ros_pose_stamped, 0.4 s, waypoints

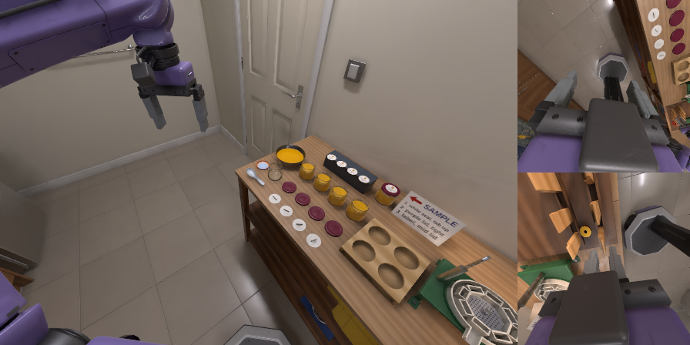R 10 -564 130, 1 1 -100, -64 77 0, 22. L 494 227 482, 0 0 -100, 0 -100 0, 94. Base. Camera 131 8 708, 70 8 -71, 11 -99 0
right_pose: {position: {x: 0.0098, y: -0.5644, z: 0.1298}, orientation: {x: -0.342, y: 0.940, z: 0.004, w: 0.007}}
right_gripper: {position: 0.0219}
left_pose: {position: {x: 0.4937, y: 0.2272, z: 0.4820}, orientation: {x: 1.000, y: 0.000, z: 0.000, w: 0.000}}
left_gripper: {position: 0.0940}
base: {forward: 0.0000, left: 0.0000, turn_left: 0.000}

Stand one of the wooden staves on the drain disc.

right_pose: {position: {x: 0.0082, y: -0.5646, z: 0.1235}, orientation: {x: -0.341, y: 0.940, z: 0.003, w: 0.003}}
left_pose: {position: {x: 0.4938, y: 0.2276, z: 0.4821}, orientation: {x: 1.000, y: 0.000, z: 0.000, w: 0.000}}
